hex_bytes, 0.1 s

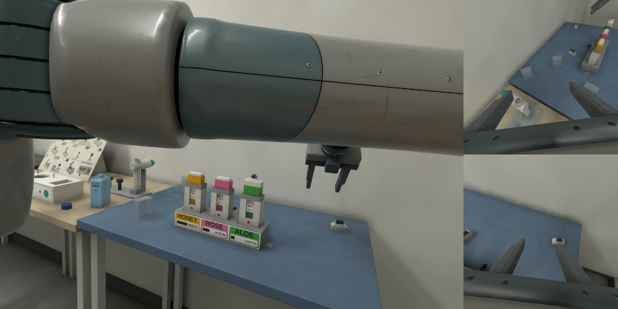R 289 183 748, 16 74 66, 97 0 -24, 72. L -418 94 1005, 74 65 18, 23 0 -97, 128. Base. Camera 1130, 1 14 99, 100 -7 0

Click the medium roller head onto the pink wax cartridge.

7D98B98E78297FB7DF702800800800800800800000800800800
